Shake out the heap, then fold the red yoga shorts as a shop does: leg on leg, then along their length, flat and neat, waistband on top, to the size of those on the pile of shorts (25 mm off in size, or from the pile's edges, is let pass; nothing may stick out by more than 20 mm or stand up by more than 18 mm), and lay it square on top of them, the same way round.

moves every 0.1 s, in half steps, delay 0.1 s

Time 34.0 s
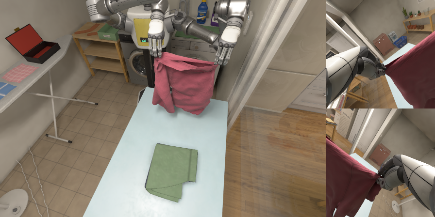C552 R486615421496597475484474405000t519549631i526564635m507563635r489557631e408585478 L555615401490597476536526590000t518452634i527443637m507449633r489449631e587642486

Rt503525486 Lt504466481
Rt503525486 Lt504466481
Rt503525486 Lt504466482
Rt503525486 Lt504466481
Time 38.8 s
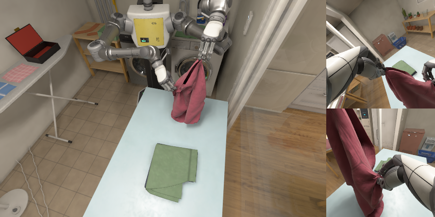C552 R506670418557582496494500400000t519549631i526564635m506562636r489557631e393634465 L537612407491597476536526590000t518452634i527443637m507449633r489449631e581641481

Rt503526486 Lt504466481
Rt503526486 Lt504466481
Rt503526486 Lt504466481
Rt503526486 Lt504466481
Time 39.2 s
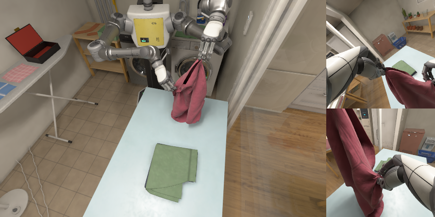C552 R506670418557582496494500400000t519549631i526564635m506562636r489557631e393634465 L537612407491597476536526590000t518452634i527443637m507449633r489449631e581641481

Rt503526486 Lt504466481
Rt503526486 Lt504466481
Rt503526486 Lt504466481
Rt503526486i496479491 Lt504466481
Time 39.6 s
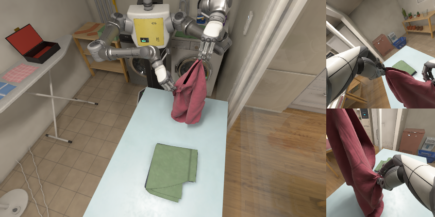C552 R506670418557582496494500400000t519549631i526564635m506562636r489557631e393634465 L537612407491597476536526590000t518452634i527443637m507449633r489449631e581641481

Rt503526486 Lt504466481
Rt503526486 Lt504466481
Rt503526486 Lt504466481
Rt503526486 Lt504466481
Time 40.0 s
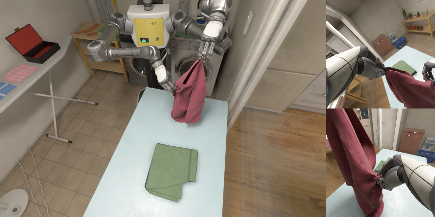C552 R506670419557582496494500400000t519549631i524564635m506561635r489557631e393634465 L537612407491597476536526590000t518452634i527443637m507449633r489449631e581641481

Rt503526486 Lt504466481
Rt503526486 Lt504466481
Rt503526486 Lt504466481
Rt503526486 Lt504466481
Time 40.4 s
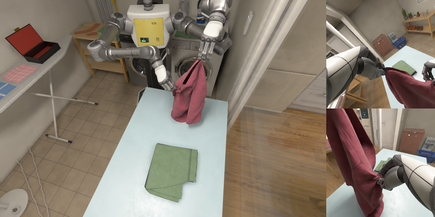C552 R506670418557582496494500400000t519549631i524564635m506561635r489557631e393634465 L537612407491597476536526590000t518452634i527443637m507449633r489449631e581641481

Rt500514493i499488495m500497497r500507501 Lt504466481
Rt496486502i501508500m500514500r500517502 Lt504466481
Rt494465503i501524500m500524500r500527501 Lt504466481
Rt493461502i500525500m500522500r500527499 Lt504466481
